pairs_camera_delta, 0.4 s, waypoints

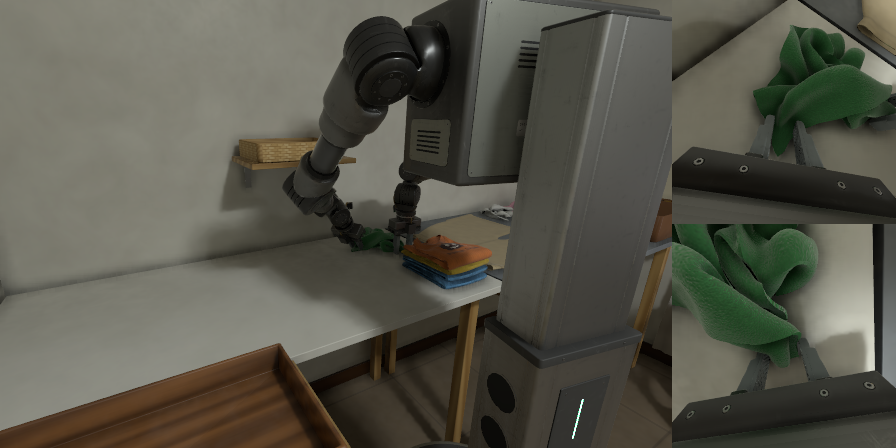R 242 94 1270, -3 94 34, 90 -13 42, 41. L 76 78 1304, 35 57 74, 84 16 -52, 27. Base. Camera 1234, 0 -96 -29

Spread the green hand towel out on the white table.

R: position x=+0 y=+1 z=+1 rotation rx=+0.0 ry=+0.5 rz=+0.1 grip=-8 | L: position x=+0 y=+4 z=+0 rotation rx=-0.5 ry=+0.0 rz=+0.0 grip=-6 | base forward=+0 left=+0 turn_left=+0.0
